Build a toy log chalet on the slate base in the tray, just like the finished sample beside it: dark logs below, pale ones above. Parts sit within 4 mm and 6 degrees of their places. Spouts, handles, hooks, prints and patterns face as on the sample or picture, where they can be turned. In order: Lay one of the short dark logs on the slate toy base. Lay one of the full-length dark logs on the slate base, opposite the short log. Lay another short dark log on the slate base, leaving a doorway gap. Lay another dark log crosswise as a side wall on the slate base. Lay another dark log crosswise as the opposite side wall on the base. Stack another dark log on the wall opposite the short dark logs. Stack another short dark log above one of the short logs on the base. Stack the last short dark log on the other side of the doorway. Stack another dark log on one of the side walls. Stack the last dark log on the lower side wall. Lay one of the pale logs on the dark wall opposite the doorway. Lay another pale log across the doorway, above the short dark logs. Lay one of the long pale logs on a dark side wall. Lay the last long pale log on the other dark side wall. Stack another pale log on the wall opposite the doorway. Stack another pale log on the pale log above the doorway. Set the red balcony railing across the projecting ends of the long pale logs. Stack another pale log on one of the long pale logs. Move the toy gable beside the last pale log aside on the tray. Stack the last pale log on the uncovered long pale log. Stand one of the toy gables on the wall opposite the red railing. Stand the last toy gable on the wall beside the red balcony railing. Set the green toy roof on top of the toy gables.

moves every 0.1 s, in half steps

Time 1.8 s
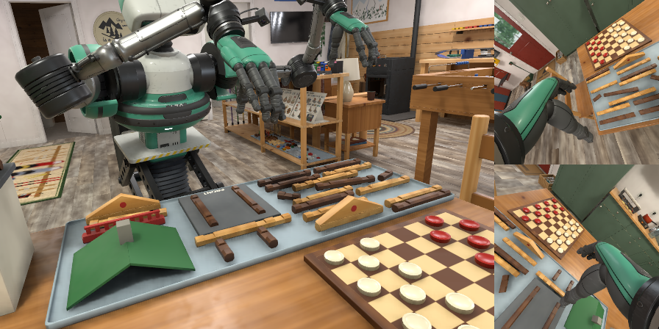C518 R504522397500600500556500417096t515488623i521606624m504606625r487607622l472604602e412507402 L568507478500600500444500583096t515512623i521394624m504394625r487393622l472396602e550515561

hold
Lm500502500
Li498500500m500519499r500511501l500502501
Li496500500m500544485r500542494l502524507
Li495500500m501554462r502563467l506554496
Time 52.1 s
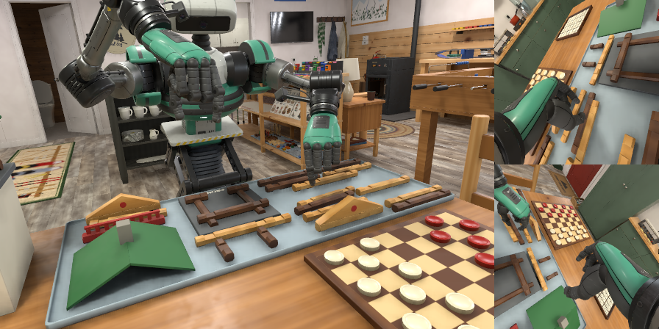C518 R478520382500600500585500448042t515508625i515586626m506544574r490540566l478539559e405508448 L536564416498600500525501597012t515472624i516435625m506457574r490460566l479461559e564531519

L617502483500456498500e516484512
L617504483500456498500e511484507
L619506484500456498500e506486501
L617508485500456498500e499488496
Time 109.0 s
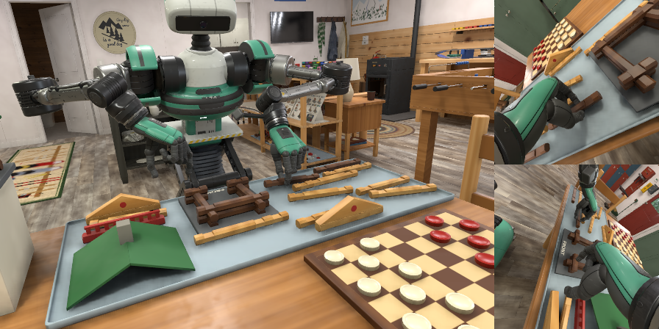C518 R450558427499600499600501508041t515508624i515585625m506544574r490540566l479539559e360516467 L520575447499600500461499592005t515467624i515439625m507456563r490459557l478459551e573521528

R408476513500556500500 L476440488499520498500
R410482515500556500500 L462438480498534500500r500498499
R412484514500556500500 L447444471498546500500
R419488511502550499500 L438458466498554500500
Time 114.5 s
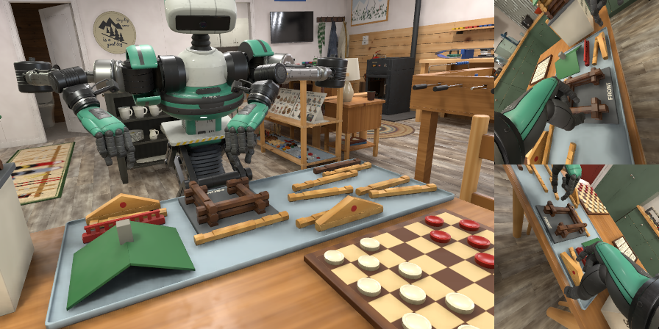C518 R420554431500600500585500447041t515508624i515585625m506544574r490540566l479539559e339504502 L496557436499600494563506577012t515472624i515433626m506457574r490459566l479461559e569515520

L595512558505456503500e557498586
L593514558504456501500
L593518558504456501500
L593518558504456501500
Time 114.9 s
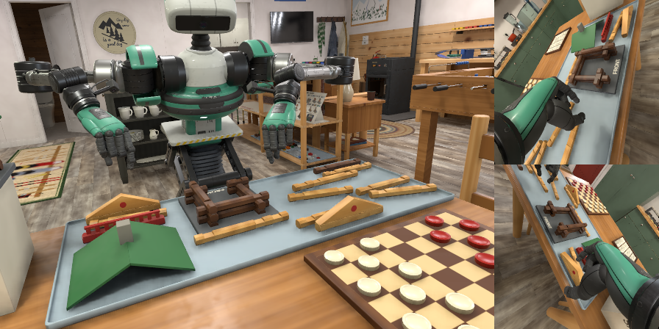C518 R420554431500600500585500447041t515508624i515585625m506544574r490540566l479539559e340504502 L516560449499600496534505594012t515472624i515433626m506457574r490459566l479461559e580515539

L595520558504456501500
L593522558504456501500
L593522556504456501500e514494586
L593524556504456501500e507490580
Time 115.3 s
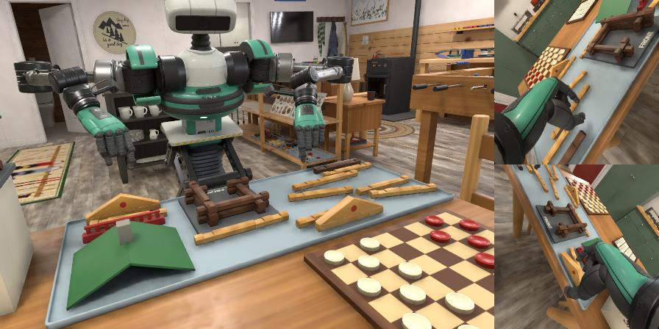C518 R420554431500600500585500447041t515508624i515585625m506544574r490540566l479539559e340504502 L537565461499600497502503600012t515472624i515433626m506457574r490459566l479461559e584515559

L590524555504456499500e504492577
L586526554504458499500e498496567
L577522548502464499500e496492559
L564520540502470500500
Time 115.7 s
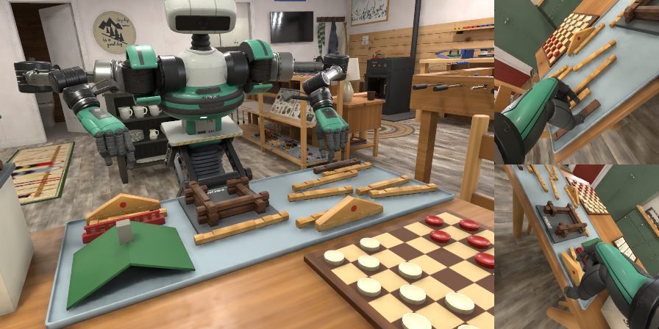C518 R420554431500600500585500447041t515508624i515585625m506544574r490540566l479539559e340504502 L555570473499600499471501596012t515472624i515433626m506457574r490459566l479461559e584513574

L547514528502478500500
L531510518502486499500
L516504510
L505502503500498500500
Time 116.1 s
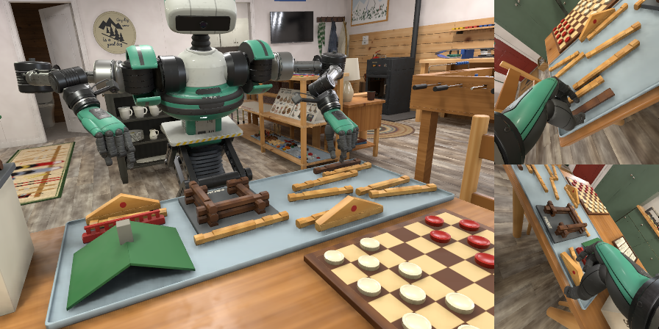C518 R420554431500600500585500447041t515508624i515585625m506544574r490540566l479539559e340504502 L563573477499600500460500592012t515472624i515433626m506457574r490459566l479461559e583513579

L500500500500498500500
hold
hold
hold
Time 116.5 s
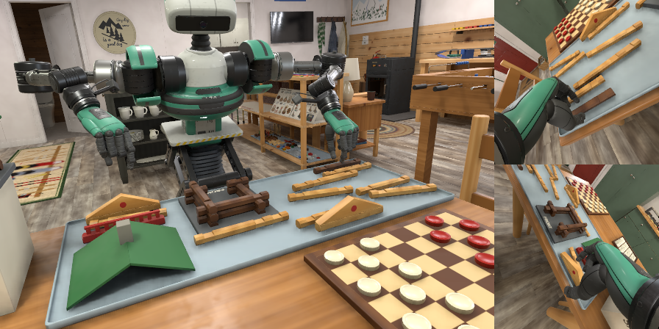C518 R420554431500600500585500447041t515508624i515585625m506544574r490540566l479539559e340504502 L563573477499600500459500591012t515472624i515433626m506457574r490459566l479461559e583513579

L499502498
L499508496500500498500
L499520498
L500526500
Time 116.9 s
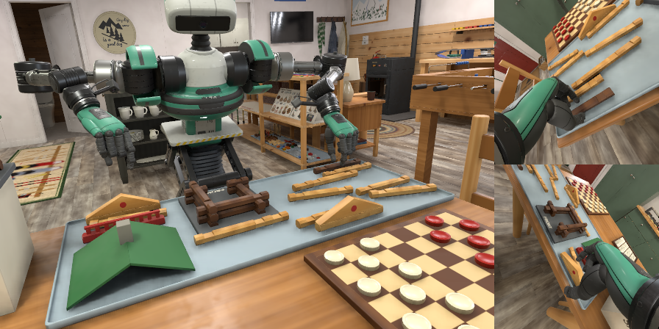C518 R420554431500600500585500447041t515508624i515585625m506544574r490540566l479539559e340504502 L563576476500600500459500591012t515472624i515433626m506457574r490459566l479461559e583513578

L500522500
L500510500
hold
L500500500
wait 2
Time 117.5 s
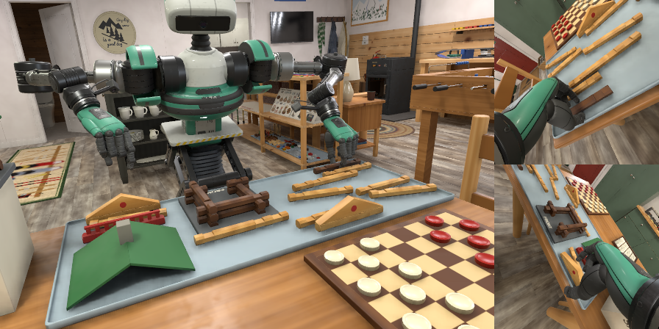C518 R420554431500600500585500447041t515508624i515585625m506544574r490540566l479539559e340504502 L563578476500600500459500591012t515472624i515433626m506457574r490459566l479461559e583514578

Lt500496501i500506500
hold
Lt500496500i500506500
Lt501494500i501506500
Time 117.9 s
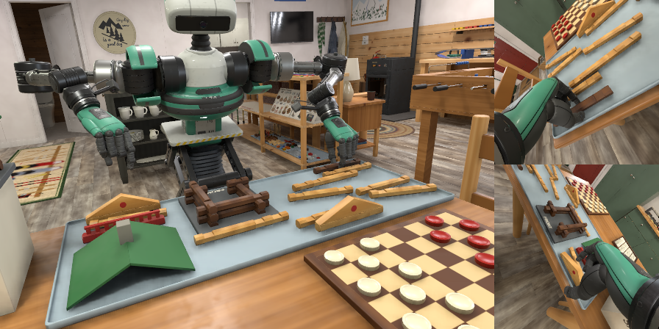C518 R420554431500600500585500447041t515508624i515585625m506544574r490540566l479539559e340504502 L563578476500600500459500591006t515469625i515438626m506457574r490459566l479461559e583514578

Lt501496499i501504499
Lt501492497i501508497m500500498r500500498l500499498
Lt501490496i501509496m500500497r500500497l500500497
Lt500489497i501510497m500500497r500500497l501500497
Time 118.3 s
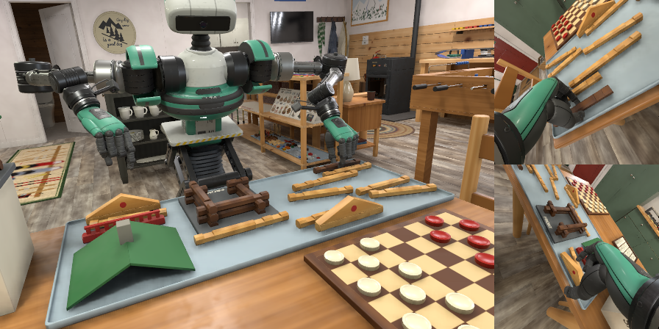C518 R420554431500600500585500447041t515508624i515585625m506544574r490540566l479539559e340504502 L563578476500600500459500591005t515468624i516440625m506457572r490459563l479461557e583514578

L498494500500502500500m500500497r500500497l501500498
L493484496500504500500t501490498m500500497r500500497l501499498
L481472485500512500500m500500497l500500498
L463464473500524500500m500500497r500500497l500500498
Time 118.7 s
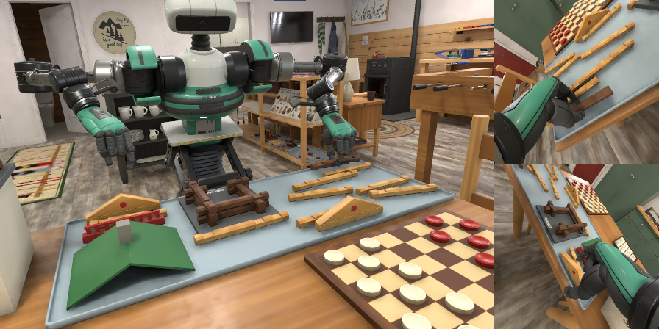C518 R420554431500600500585500447041t515508624i515585625m506544574r490540566l479539559e340504502 L560574474500600500465500594005t515468625i515440626m507456568r490459560l479460554e584514577

L448462461500534502500
L436464449500542502500m500500497r500499497l500499498
L429468444500548502500
L427472443500550502500e499498430
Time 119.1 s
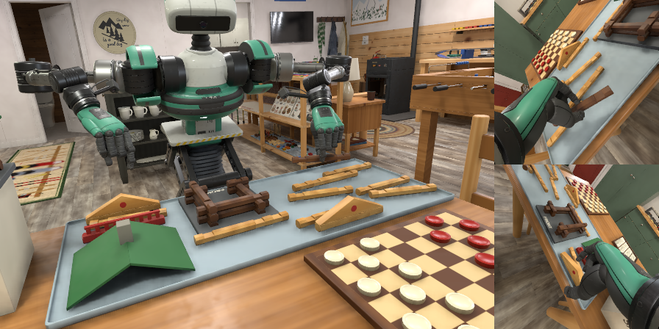C518 R420554431500600500585500447041t515508624i515585625m506544574r490540566l479539559e340504502 L548567465499600500493500600005t515468625i515440626m507456565r490459557l479460552e584515566

L425478445500550502500m500499498r499499499l500499499e495498427
L425480443498550500500e492500424
L425482443498550501500
L427484443498550501500
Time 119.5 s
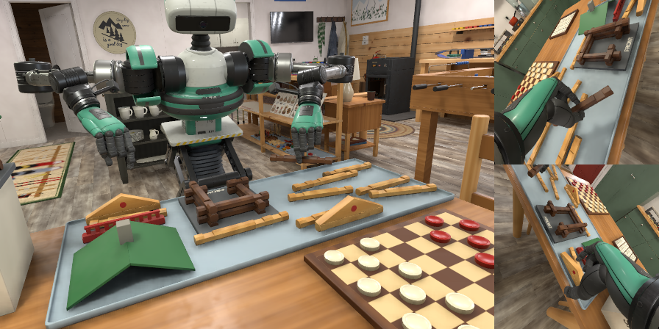C518 R420554431500600500585500447041t515508624i515585625m506544574r490540566l479539559e340504502 L530563451498600500535500594005t515468625i515440626m507455563r490458557l478459551e582515549

L427486443498550501500
L425490443498550501500
L425492443498550501500
L425496443498550500500e449506413
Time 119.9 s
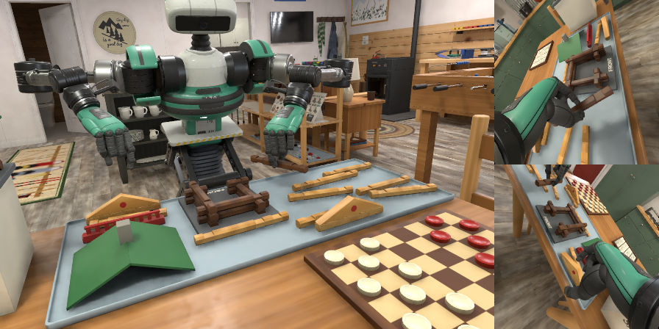C518 R420554431500600500585500447041t515508624i515585625m506544574r490540566l479539559e340504502 L515561440497600500563502578005t515468625i515440626m507455563r490458557l478459551e575517530

L427500443498548500500e442506416
L431502446498546500500e435510420
L439510454498542501500e436514433
L450514461498534501500
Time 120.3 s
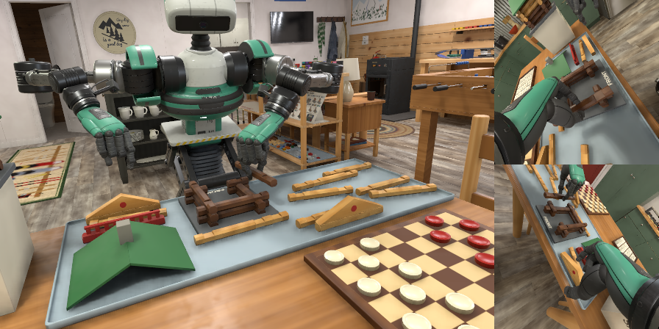C518 R420554431500600500585500447041t515508624i515585625m506544574r490540566l479539559e340504502 L499562427496600500587503549005t515468625i515440626m507455563r490458557l478459551e561519513

L465518473498522500500
L481518487498512500500
L493514496498506500500
hold
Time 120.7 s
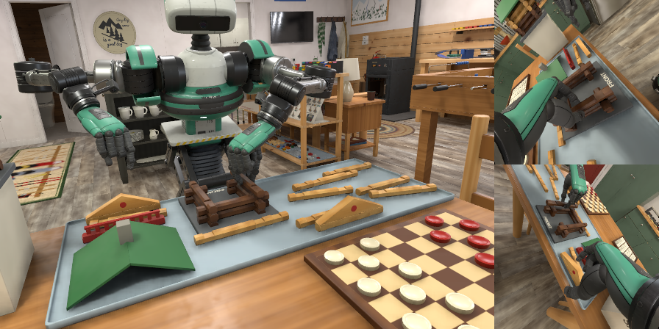C518 R420554431500600500585500447041t515508624i515585625m506544574r490540566l479539559e340504502 L495566424497600500591503541005t515468625i515440626m507455563r490458557l478459551e555521507

hold
L500500500
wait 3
L500500498500498500500
L500504498
L500506498500498498500
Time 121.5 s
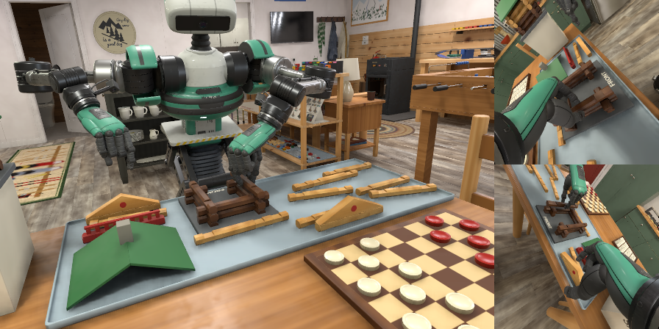C518 R420554431500600500585500447041t515508624i515585625m506544574r490540566l479539559e340504502 L495566424497600499591503542005t515468625i515440626m507455563r490458557l478459551e554521507

L500506500
L500506500
L500506500
L500504500
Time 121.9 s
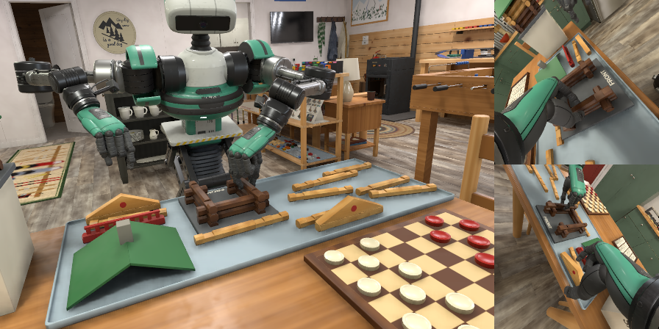C518 R420554431500600500585500447041t515508624i515585625m506544574r490540566l479539559e340504502 L495568424498600500591502542005t515468625i515440626m507455563r490458557l478459551e554522507

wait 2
Lt501493498i501507498r500499499
Lt500498499i500503499
Lt500501500i500499500r500501500
Lt500501500i500499500r500501500
Lt500502500i500498500
Lt500502500i499498500
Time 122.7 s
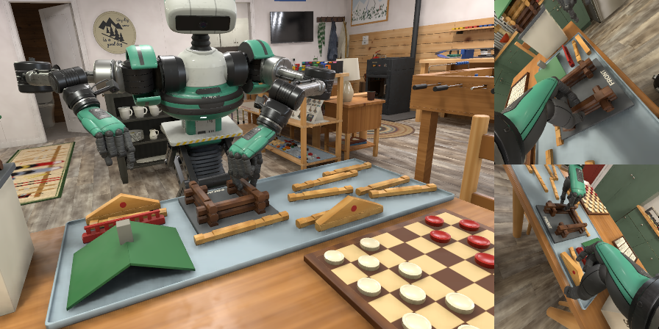C518 R420554431500600500585500447041t515508624i515585625m506544574r490540566l479539559e340504502 L495568424498600500591502542009t514470625i515437626m507455563r490458556l478459551e554522507

Lt500504500i499495500m500500502r500500502l500501501
Lt501503500m500501505r500501504l501502503
Lt501501500i500498500m500501504r500501503l501502505
Lm500502505r500501506l500500504
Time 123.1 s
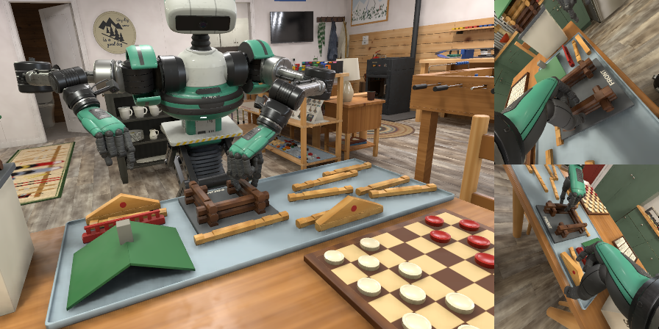C518 R420554431500600500585500447041t515508624i515585625m506544574r490540566l479539559e340504502 L495568424498600500591502542013t515473625i515433626m507457568r490459560l479461555e554522507

Lm500502504l500500502
L500498500m500501504r500500504l500500502
L500494500r500500502
L502484500500498500500r500500502l500500502
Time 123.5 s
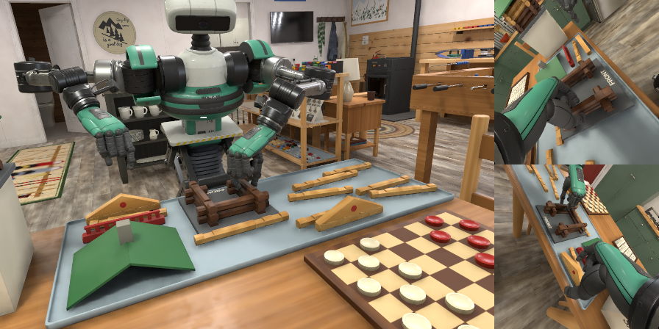C518 R420554431500600500585500447041t515508624i515585625m506544574r490540566l479539559e340504502 L495567424498600500591502542012t515473625i515433626m507458572r490460565l478461558e554522507

L506474501500494500500m499499501
L522468503500482500500l501500501
L538470505500468500500m500499501l501500501
L552480506500456500500m500499502e546478538
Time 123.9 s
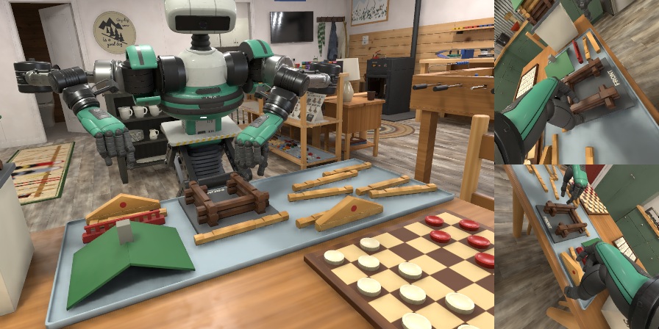C518 R420554431500600500585500447041t515508624i515585625m506544574r490540566l479539559e340504502 L501561424498600499582502557013t515473625i515433626m506457573r490460566l479461559e559519510

L562492509500448500500e549478543
L566504510502444500500e546484546
L566512510502444500500e539488542
L564514507500446500500
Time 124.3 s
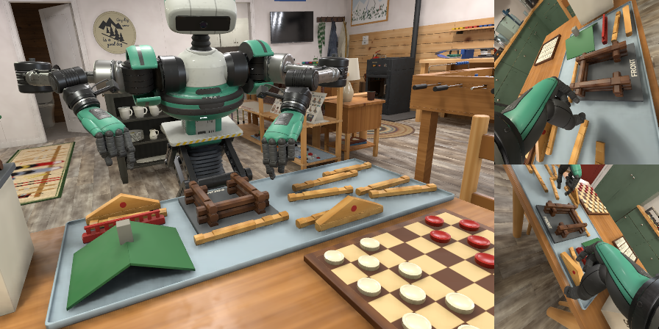C518 R420554431500600500585500447041t515508624i515585625m506544574r490540566l479539559e340504502 L515563426498600500552501585013t515473625i515433626m506457574r490460566l479461559e568515520

L564518507500446500500
L564522509500444500500
L564524509500444500500
L560526508500448498500
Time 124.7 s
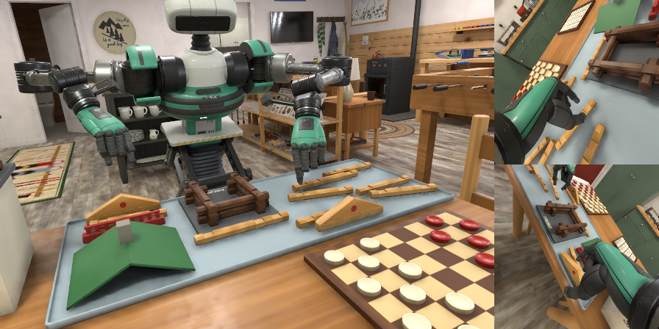C518 R420554431500600500585500447041t515508624i515585625m506544574r490540566l479539559e340504502 L529568428499600499514501599013t515473625i515433626m506457574r490460566l479461559e573515527

L556524506500450498500e509500515
L548520506500458500500e506498510
L538516505500468500500
L526512504502478500500
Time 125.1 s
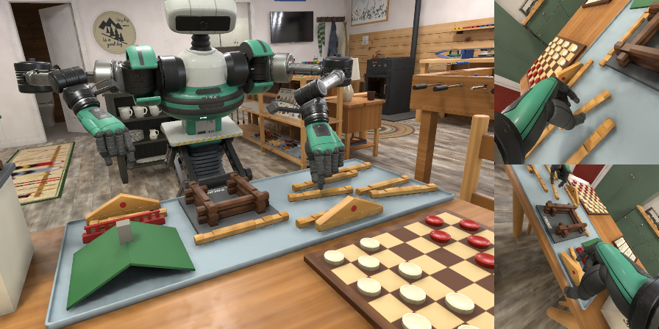C518 R420554431500600500585500447041t515508624i515585625m506544574r490540566l479539559e340504502 L539572429499600499485500599013t515473625i515433626m506457574r490460566l479461559e575515529

L516508502502486499500
hold
hold
hold
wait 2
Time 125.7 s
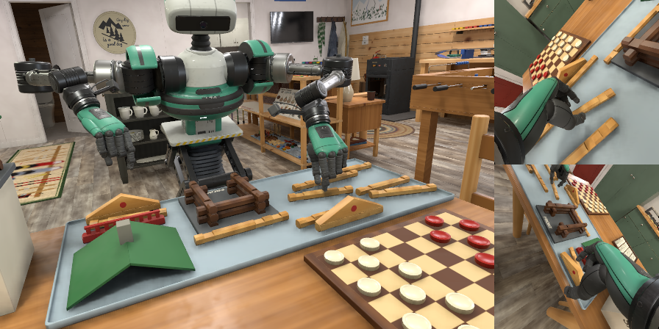C518 R420554431500600500585500447041t515508624i515585625m506544574r490540566l479539559e340504502 L540573429499600500481500598013t515473625i515433626m506457574r490460566l479461559e575516529

L500508502498500500500
L498518501
L498522501
L498522500
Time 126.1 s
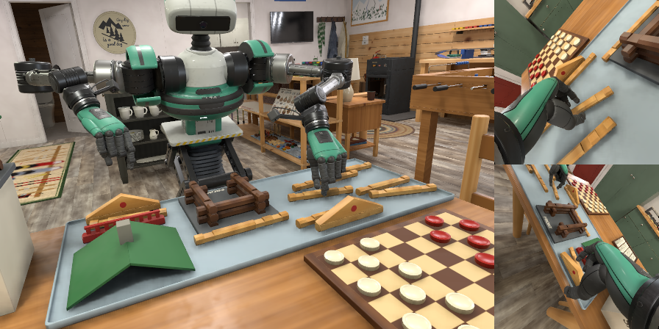C518 R420554431500600500585500447041t515508624i515585625m506544574r490540566l479539559e340504502 L540576429500600500481500598013t515473625i515433626m506457574r490460566l479461559e575517529

L500516500
L500508500
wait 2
L500500500
hold
Lt500496500i500505500
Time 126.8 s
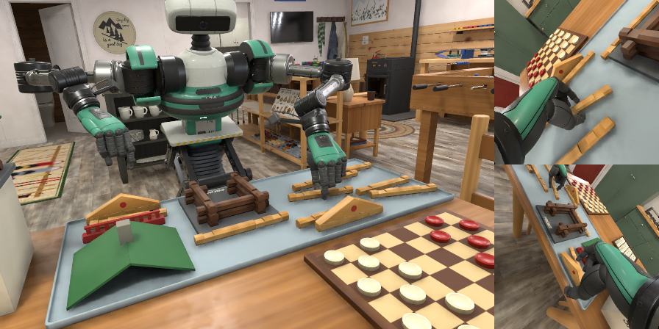C518 R420554431500600500585500447041t515508624i515585625m506544574r490540566l479539559e340504502 L540578429500600500481500598013t515473625i515433626m506457574r490460566l479461559e574518529

Lt500494500i501507500
Li501508500
Lt500495500i501508500
Lt500496499i500506498
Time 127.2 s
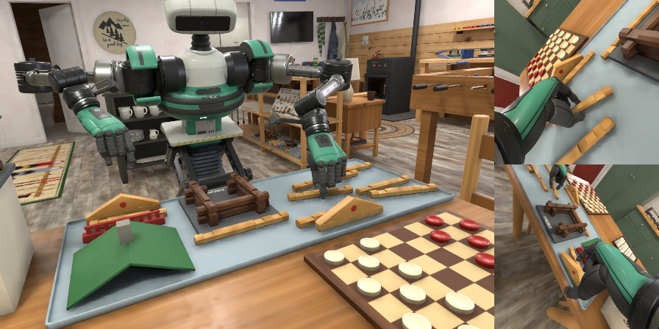C518 R420554431500600500585500447041t515508624i515585625m506544574r490540566l479539559e340504502 L540578429500600499481501598006t515469625i516439627m506457574r490460566l479461559e574518529

Lt500491497i501509496m500500497r500500497l500500498
L500498502t501490496i502509496
L498486500m500500497r500500497l501500497
L495468497m500500497r500500497
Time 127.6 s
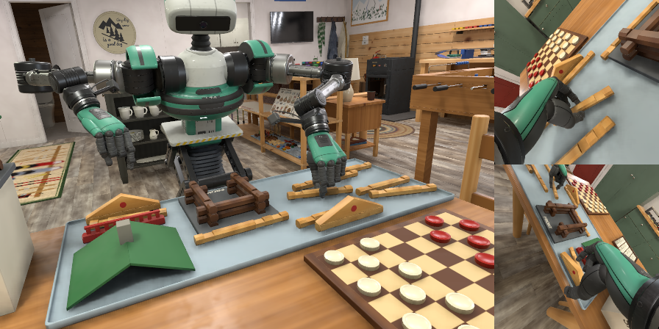C518 R420554431500600500585500447041t515508624i515585625m506544574r490540566l479539559e340504502 L540577429500600500481500598005t515468624i516440626m506456572r490460563l479461557e574518529

L480444491500496502500t501491498i501509497m500500497r500500497l501499498
L457428481500494502500m500500497r500500497l500500498e484468471
L428430468500492500500e464468444
L401444457499488498500m500500497r500499497l500500498e444476425
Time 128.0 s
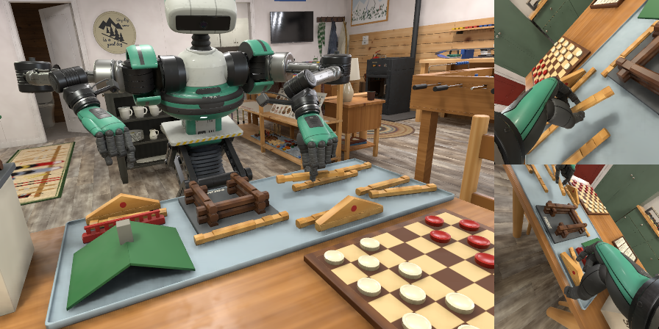C518 R420554431500600500585500447041t515508624i515585625m506544574r490540566l479539559e340504502 L533566426499600499478501598005t515469624i516440626m506456568r490460560l479460555e571512523

L386466452498486500500e428486416
L383480447500486500500m500500497r500499498l500499498e413490417
L385496449500486500500e404496423
L390506453498486500500m500499498r500499498l500499498e401502433
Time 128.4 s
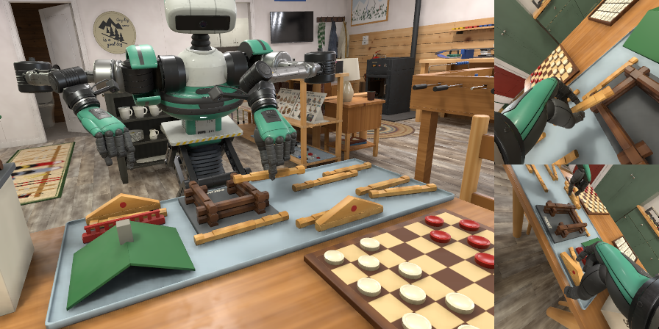C518 R420554431500600500585500447041t515508624i515585625m506544574r490540566l479539559e339504502 L506559414499600500467500594005t515469624i516440626m506456565r490459558l478459552e553510505

L409512461498488500500e411506450
L427514470498492500500e426508465
L453512480t502491498m500500499r499498499l500499500e449506479
L474514489498498500500
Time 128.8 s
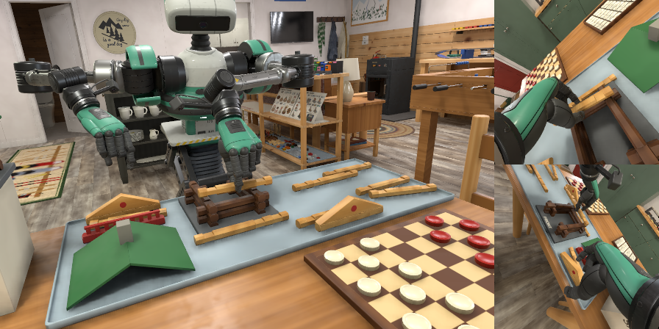C518 R420554431500600500585500447041t515508624i515585625m506544574r490540566l479539559e340504502 L490562408499600499461500592006t515469624i516440626m506455564r490458556l478459551e536511496

L491508496
L498502500
hold
hold
hold
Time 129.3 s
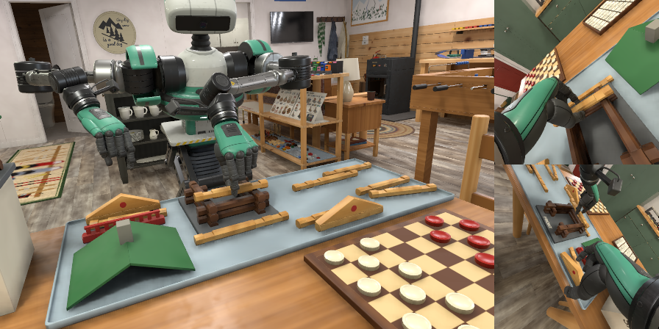C518 R420554431500600500585500447041t515508624i515585625m506544574r490540566l479539559e340504502 L488564407500600499461501592006t516469625i516440625m506455563r490457556l478458551e535512496

L502502499504498501500
L503504495508498500500
L501504496508498500500
L498504500
